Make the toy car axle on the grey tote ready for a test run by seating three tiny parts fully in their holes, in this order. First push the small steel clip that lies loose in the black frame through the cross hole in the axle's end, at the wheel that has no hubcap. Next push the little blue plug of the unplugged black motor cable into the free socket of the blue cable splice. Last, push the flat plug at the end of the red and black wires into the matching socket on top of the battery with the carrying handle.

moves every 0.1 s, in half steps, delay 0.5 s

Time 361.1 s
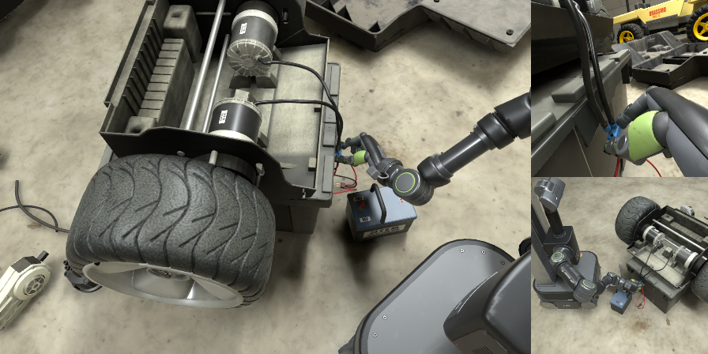C562 R529726382421557521519492598008t515532614i521562612m507551561r488548555l474545551e619657363

hold
hold
hold
hold
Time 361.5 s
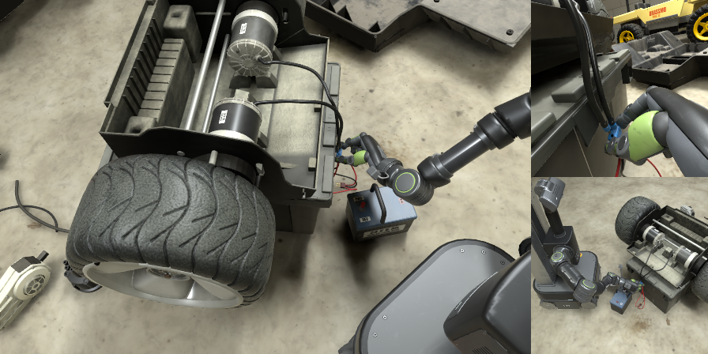C562 R529726382421557520519492598008t515532614i521562612m507551561r488548555l474545551e619657363

R500502500
R500504500
R500504500
hold
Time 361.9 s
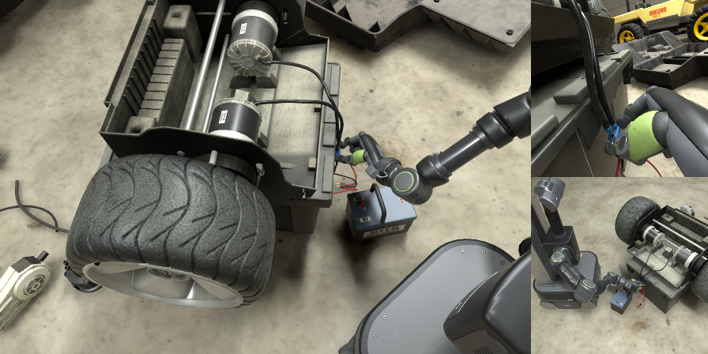C562 R529725383421557520519492598008t515532614i521562612m507551561r488548555l474545551e619657363

hold
hold
R500496500
R499492498
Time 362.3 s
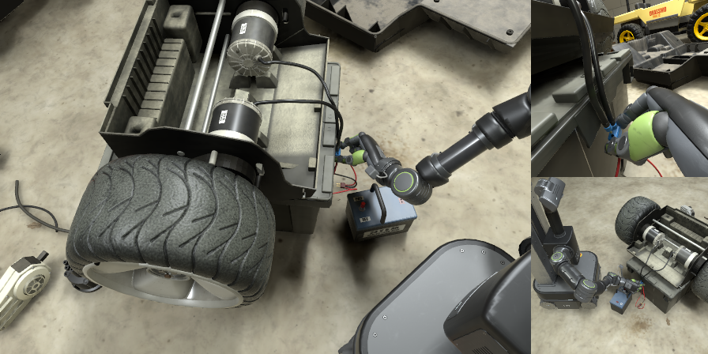C562 R529726383421557520519492598008t515532614i521562612m507551561r488548555l474545551e618657363

R499492498
R501494497
R501496497
R500498496t507526490
R496498497
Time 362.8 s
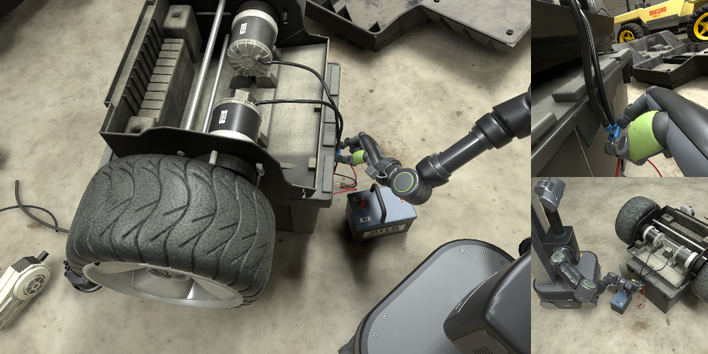C562 R529726383421557520519492598008t515532614i521562612m507551561r488548555l474545551e619657363

R497498499
R499496503
R499496503
R501496502
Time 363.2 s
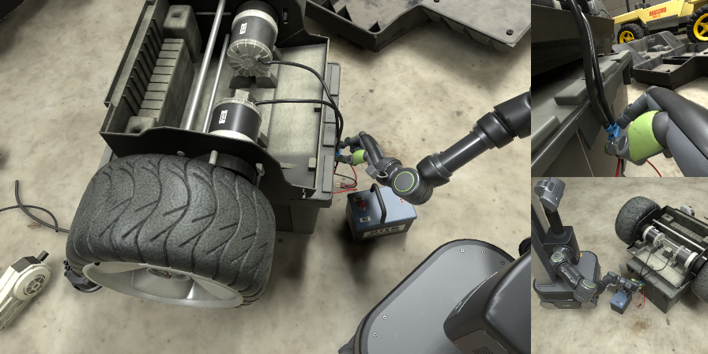C562 R529725382421557521519492598008t515532614i521562612m507551561r488548555l474545551e619656363

R503496501
hold
R504498498
R503498496
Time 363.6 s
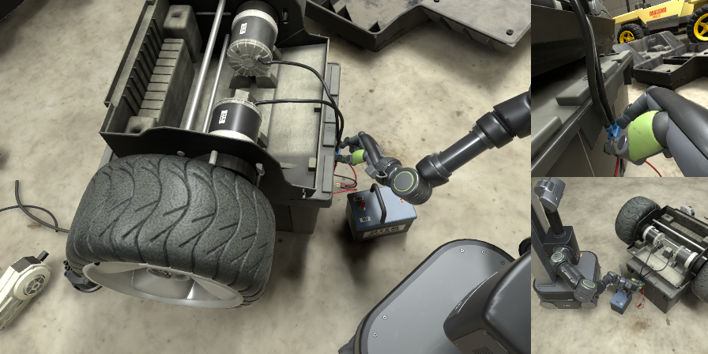C562 R528725382421557520519492598008t516532614i521562612m507551561r488548555l474545551e619656363

hold
R497496499
hold
hold
